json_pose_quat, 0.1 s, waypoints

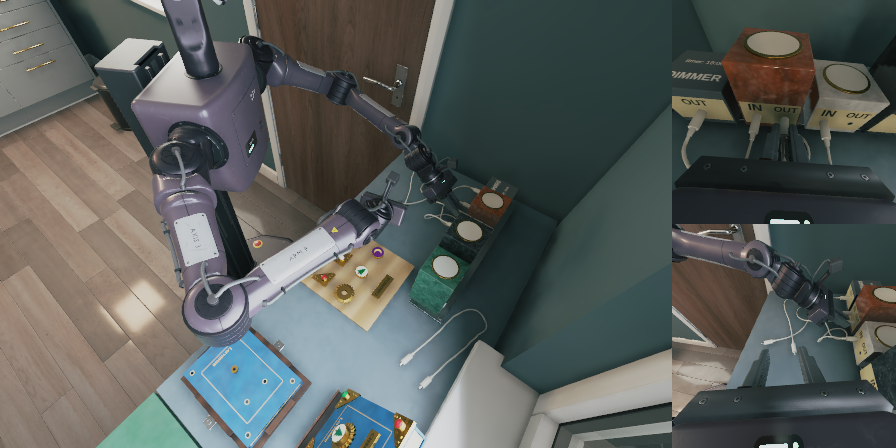R 504 -44 165, 22 79 -57, 96 -27 0, 40. L 726 62 41, 71 -41 -57, -50 -86 0, 11. Base. Camera 448 -638 835, -9 59 -80, 99 16 0
{"right": {"position": [0.504, -0.044, 0.165], "rotation": [0.279, -0.708, -0.534, -0.368], "gripper": 0.040}, "left": {"position": [0.726, 0.062, 0.041], "rotation": [0.121, 0.856, -0.230, 0.448], "gripper": 0.011}, "base": [0.000, 0.000, 0.000]}

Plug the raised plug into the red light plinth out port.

{"right": {"rotation": [0.279, -0.708, -0.535, -0.368]}, "left": {"position": [0.734, 0.056, 0.044], "rotation": [0.118, 0.855, -0.233, 0.448], "gripper": 0.000}, "base": [0.000, 0.000, 0.001]}
